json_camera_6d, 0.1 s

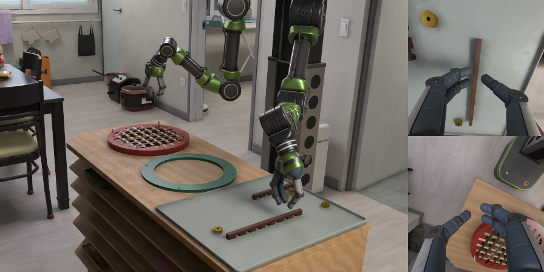R -231 -193 2280, -3 95 31, 91 16 -38, 17, tips 0 -17 146, 12 16 146, -12 16 146. L 237 188 1418, -3 95 32, 57 28 -77, 17, tips 0 18 145, 12 -16 147, -12 -17 146. Base. Camera 1527, 3 -95 -32
{"right": {"position": [-0.231, -0.193, 2.280], "rotation": [0.411, -0.274, 0.869, 0.911, 0.158, -0.381], "gripper": 0.017, "thumb": [0.000, -0.017, 0.146], "index": [0.012, 0.016, 0.146], "middle": [-0.012, 0.016, 0.146]}, "left": {"position": [0.237, 0.188, 1.418], "rotation": [0.818, -0.162, 0.552, 0.575, 0.280, -0.769], "gripper": 0.017, "thumb": [0.000, 0.018, 0.145], "index": [0.012, -0.016, 0.147], "middle": [-0.012, -0.017, 0.146]}, "base": [0.000, 0.000, 0.000]}

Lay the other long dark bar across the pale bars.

{"right": {"position": [-0.231, -0.193, 2.280], "rotation": [0.411, -0.274, 0.870, 0.911, 0.157, -0.381], "gripper": 0.017, "thumb": [0.000, -0.017, 0.146], "index": [0.012, 0.016, 0.147], "middle": [-0.012, 0.016, 0.147]}, "left": {"position": [0.233, 0.190, 1.416], "rotation": [0.818, -0.162, 0.552, 0.575, 0.280, -0.769], "gripper": 0.017, "thumb": [0.000, 0.019, 0.145], "index": [0.012, -0.017, 0.147], "middle": [-0.012, -0.017, 0.146]}, "base": [0.000, 0.000, 0.000]}
